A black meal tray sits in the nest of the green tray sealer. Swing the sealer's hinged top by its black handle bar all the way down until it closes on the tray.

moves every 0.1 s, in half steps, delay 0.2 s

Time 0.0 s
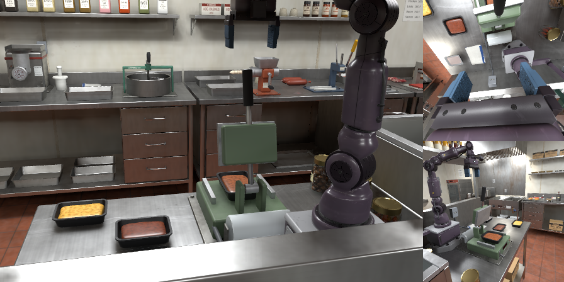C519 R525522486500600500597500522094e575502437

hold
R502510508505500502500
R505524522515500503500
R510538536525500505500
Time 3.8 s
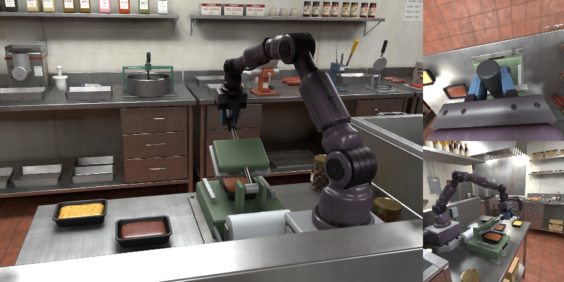C519 R516592559496598519597500522028e551522483

R491604518478498496500
R494592510482500496500
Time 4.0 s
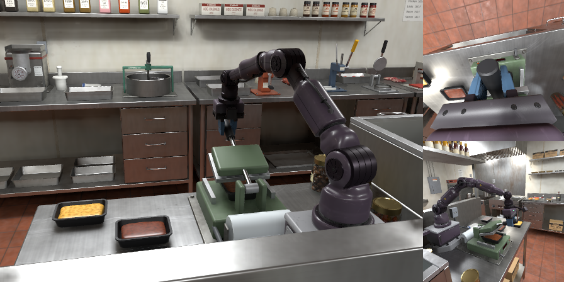C519 R516603563498600509597500522028e549532491

R496578505485500497500
R496562500490498498500
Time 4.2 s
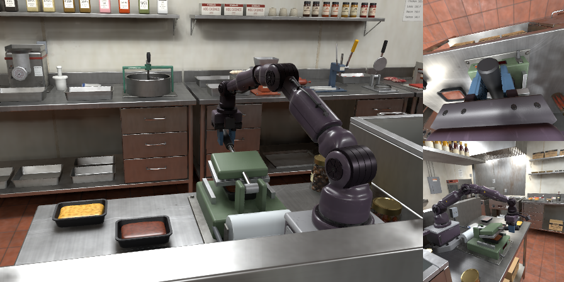C519 R515613565500600501597500522028e547542498

R497546499496498500500
R496532497
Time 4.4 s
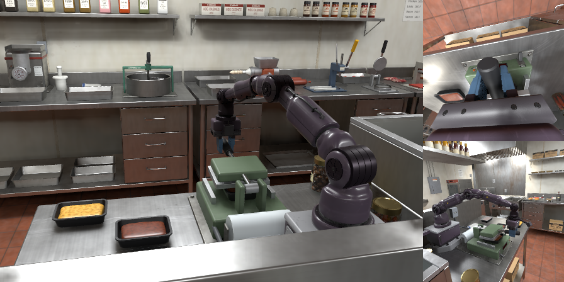C519 R515620565501600495597500522028e545549501

R496524497
R496520497
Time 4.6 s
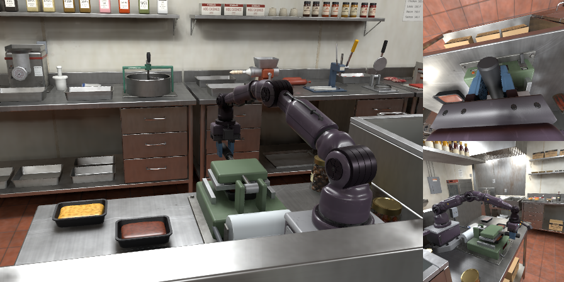C519 R515623565502600494597500522028e545553502

R496522497
hold
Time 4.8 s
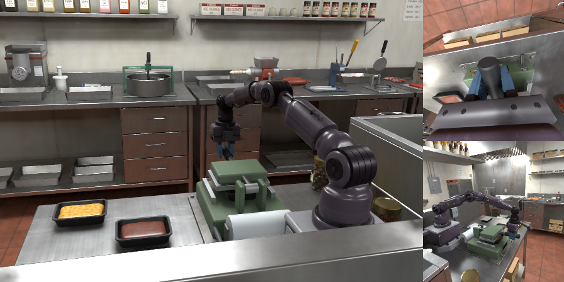C519 R515623565502600494597500522028e545554503

R496520497
hold
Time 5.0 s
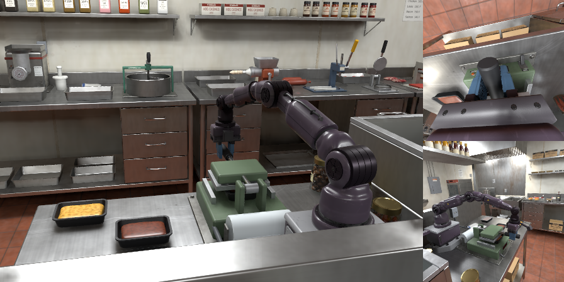C519 R515624565501600495597500522028e545554503

hold
R498514496
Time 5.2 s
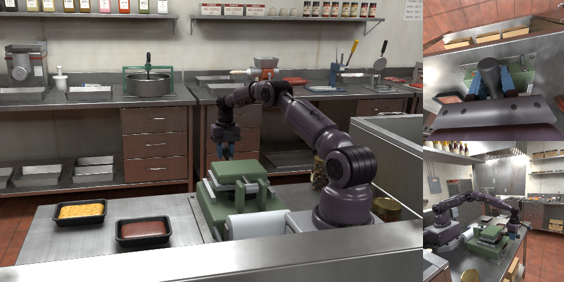C519 R515624565501600495597500522028e545553503

R498492496500500500500
R497464495505500502500
R498432492513500502500
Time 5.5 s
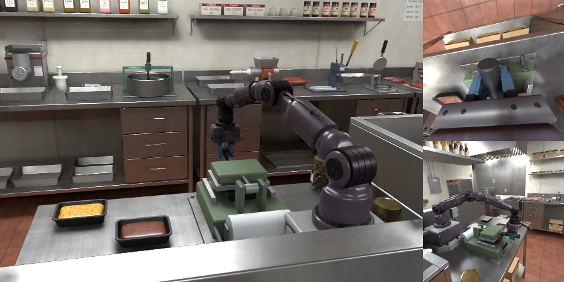C519 R515624565501600495597500522028e545553502

R498414488518498504500
R501408481522498507500
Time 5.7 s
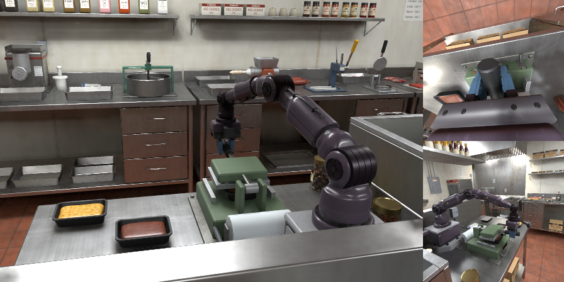C519 R515618565500600499597500522028e546550501

R503406476523498506500
R504408469522500504500
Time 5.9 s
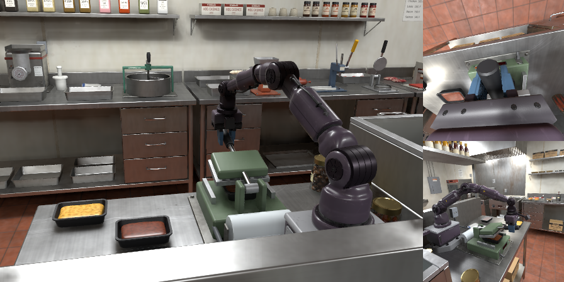C519 R515608564498600507597500522028e547540497

R506410463522498507500
R506412456522498507500
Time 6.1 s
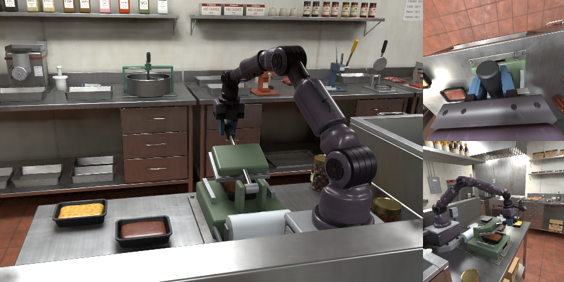C519 R516598561497598517598500522028e549530490

R508414451523500506500
R511418444523500506500
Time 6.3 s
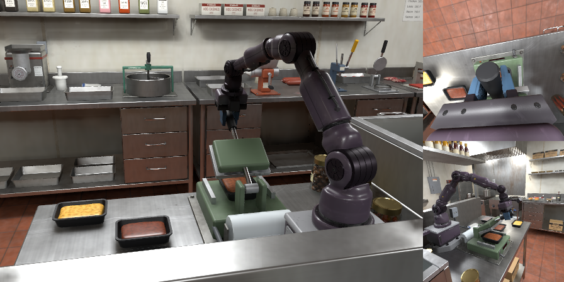C519 R517588557494597525597500523028e551521483

R511422440523500506500
R513428434523500506500
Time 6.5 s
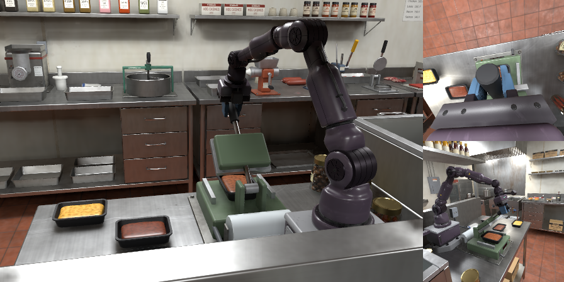C519 R518579552492594534597500522028e555514473

R515432429523500506500
R516438424523500506500
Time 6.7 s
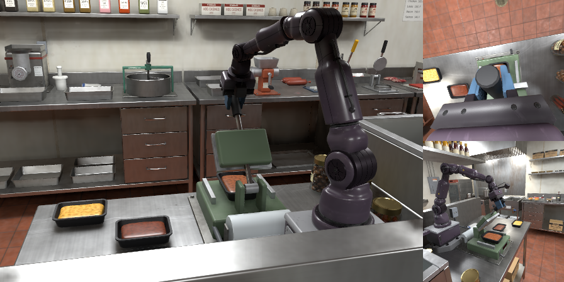C519 R520571545490590543597500522028e559508463

R515444422521500505500
R515454426518500504500
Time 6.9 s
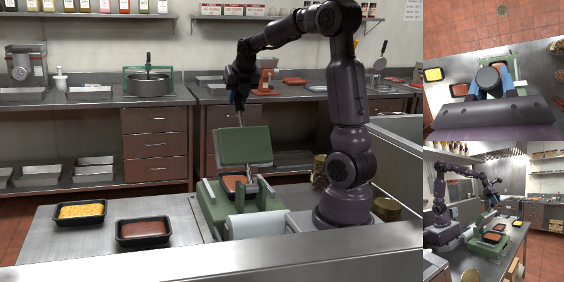C519 R521564537488585551597500522028e564504453

R513464434516500505500
R510474450514498504500
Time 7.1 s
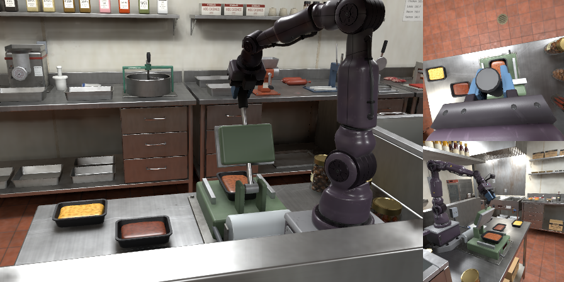C519 R523559528487580558597500522028e571502443

R506482465508498503517
R503490480503500501500
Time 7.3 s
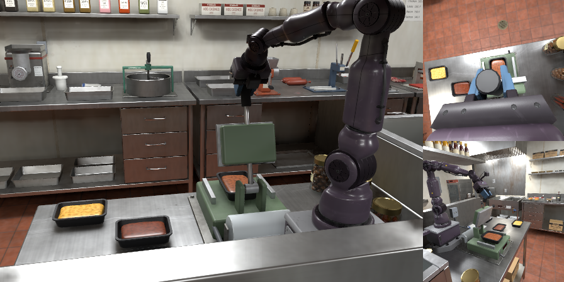C519 R525556522485576563597500522028e577502435

hold
hold
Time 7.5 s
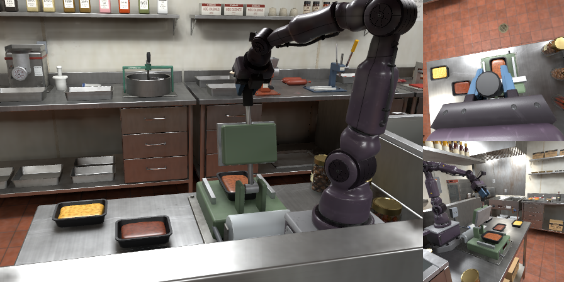C519 R526554519484574566597500523040e580502431

R499496498500500500540
R502478483497500499540
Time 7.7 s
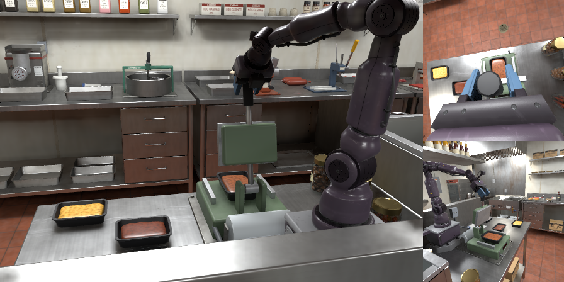C519 R526554518485574566597500523045e581502430

R507454467495500498528
R510430459487500498500
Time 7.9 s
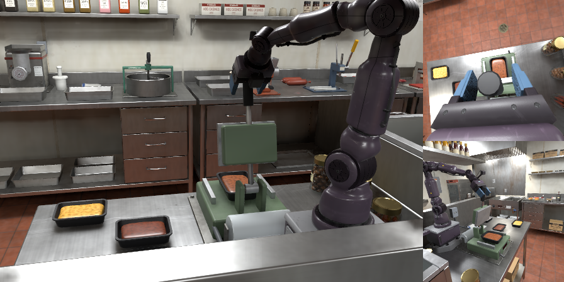C519 R526553518485574565597500522076e581502430

R510416459482500496500
R508412464479500495500
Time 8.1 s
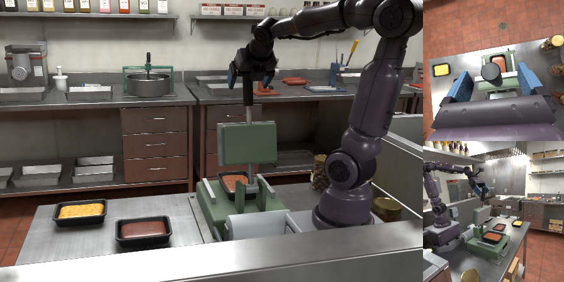C519 R527547514485576563597500522094e583503428

R507420474481500494500
R504452486487500498500
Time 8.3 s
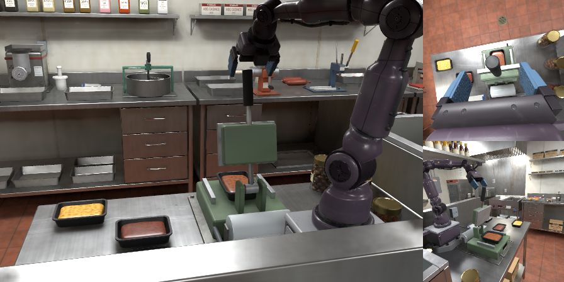C519 R527538509486580558597500523094e585503426

hold
hold
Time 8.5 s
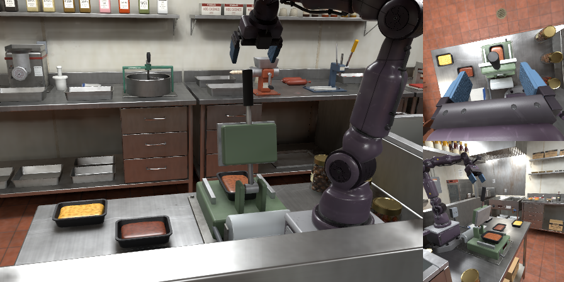C519 R528530507488584553597500523094e585503427

hold
hold
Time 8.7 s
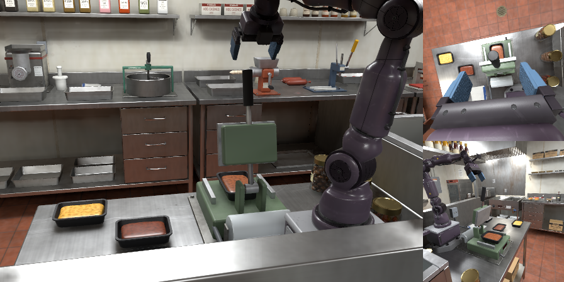C519 R528529507488585552597500523094e585503427

hold
hold
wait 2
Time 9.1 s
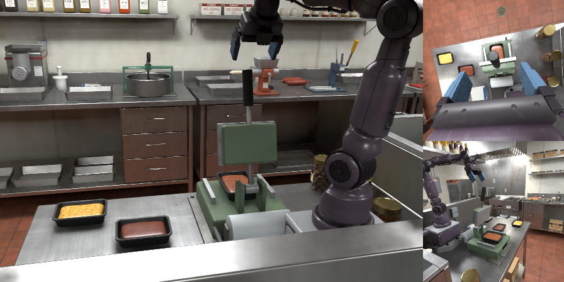C519 R528529507488585552597500522094e584503428

hold
hold
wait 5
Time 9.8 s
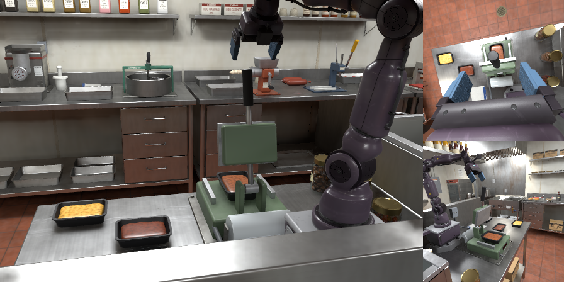C519 R528529507488585552597500522094e584503428

hold
hold
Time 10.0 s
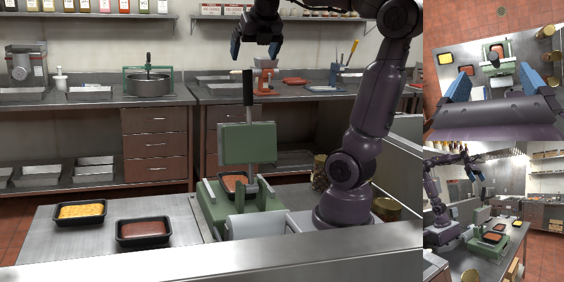C519 R528529507488585552597500522094e584503428

hold
hold
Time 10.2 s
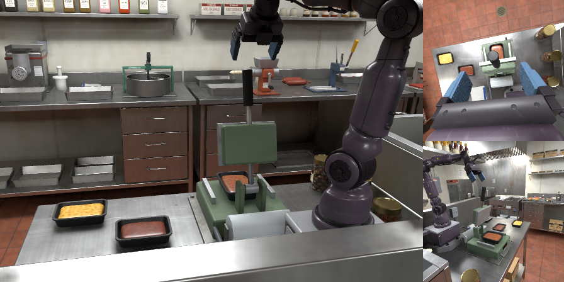C519 R528529507488585552597500522094e584503428

done
